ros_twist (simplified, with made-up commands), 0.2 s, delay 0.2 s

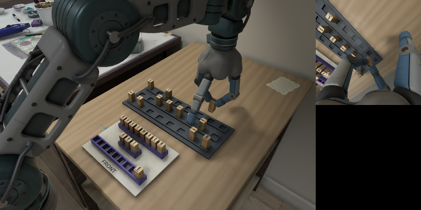R 689 -171 102, 1 0 -100, 4 -100 0, 11, tips 0 -14 157, 109 0 149, 0 16 157, -109 0 150. Base. Camera 236 -398 499, 54 53 -65, 68 -73 -3

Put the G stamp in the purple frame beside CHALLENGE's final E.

twist: {linear: {x: -0.264, y: 0.037, z: 0.002}, angular: {x: 0.01, y: -0.02, z: 1.48}}
gripper: {position: 0.000}
thumb: {thumb_x: 0.000, thumb_y: 0.000, thumb_z: 0.000}
index: {index_x: -0.013, index_y: 0.000, index_z: 0.007}
middle: {middle_x: 0.000, middle_y: 0.000, middle_z: 0.000}
ring: {ring_x: 0.007, ring_y: 0.000, ring_z: 0.003}
cmd_vel: {linear: {x: 0.000, y: 0.000}, angular: {z: 0.00}}
